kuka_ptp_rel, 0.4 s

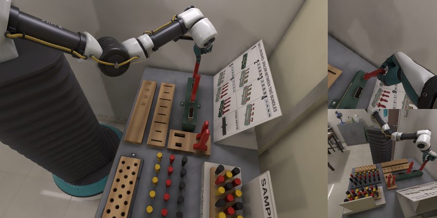R joints 44 8 60 32 -74 -52, 651 -242 175, 12 -6 -99, 71 70 4, 3, tips 15 35 124, 17 62 126, 6 45 62, -10 43 56, -22 41 51. Torso joints 450. Base. Camera 133 -693 704, 35 47 -81, 83 -56 3

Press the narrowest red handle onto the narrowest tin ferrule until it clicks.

PTP_REL {A1 -0.03, A2 -0.01, A3 0.06, A4 -0.01, A5 -0.02, A6 0.02}
GRIP(20.3)
SET_thumb({thumb_x -0.3, thumb_y -12.7, thumb_z 0.0})
SET_index({index_x -1.1, index_y 10.7, index_z -0.6})
SET_middle({middle_x 0.0, middle_y -1.5, middle_z 7.8})
SET_ring({ring_x 0.1, ring_y -2.5, ring_z 4.5})
SET_little({little_x 0.1, little_y -2.6, little_z 4.1})
